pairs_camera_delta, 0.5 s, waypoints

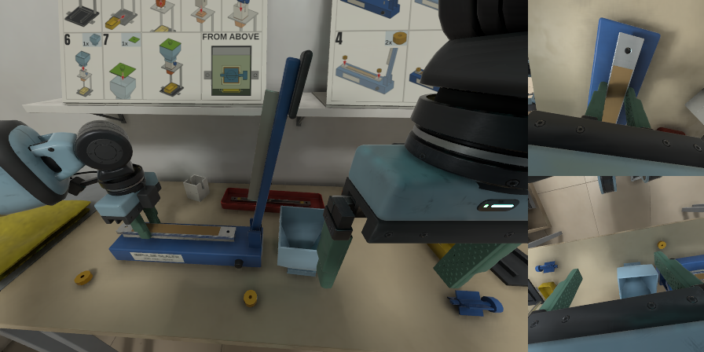R 120 91 168, 0 84 55, -100 0 0, 110. L -268 120 413, 0 83 55, 5 -55 83, 27. Base. Camera 1156, 0 -84 -54

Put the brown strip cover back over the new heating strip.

R: position x=+0 y=+0 z=+0 | L: position x=+0 y=+8 z=+5 rotation rx=+0.0 ry=+0.0 rz=+0.0 grip=-27 | base forward=+0 left=+0 turn_left=+0.0
